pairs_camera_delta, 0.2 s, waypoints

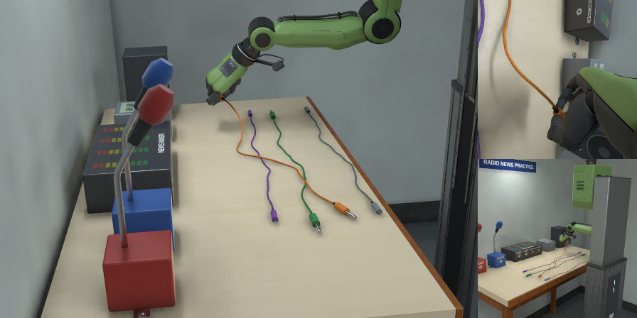R -51 -159 1663, -20 44 88, -76 50 -42, 2, tips 18 33 106, 19 58 109, 6 43 64, -10 42 56. Base. Camera 1361, -3 -92 -38

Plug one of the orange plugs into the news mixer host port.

position x=+10 y=-4 z=-43 rotation rx=+4.7 ry=-7.4 rz=-12.3 grip=-2 thumb thumb_x=+1 thumb_y=+10 thumb_z=-6 index index_x=+2 index_y=-12 index_z=-7 middle middle_x=+0 middle_y=+0 middle_z=-1 ring ring_x=+0 ring_y=+1 ring_z=+0
